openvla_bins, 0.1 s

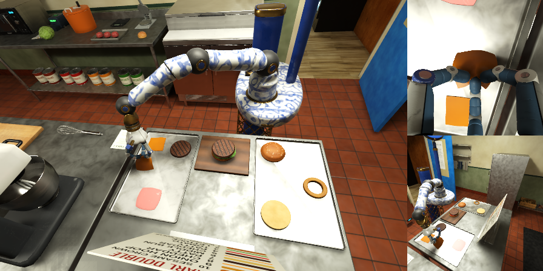R -275 97 880, 10 84 53, -86 -19 47, 8, tips 0 -17 132, 15 8 131, 1 0 132. Base. Camera 755, -10 -65 -75

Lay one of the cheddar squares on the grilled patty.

127 124 123 118 129 129 0 128 128 128 128 128 128 128 128 127 128 128 128
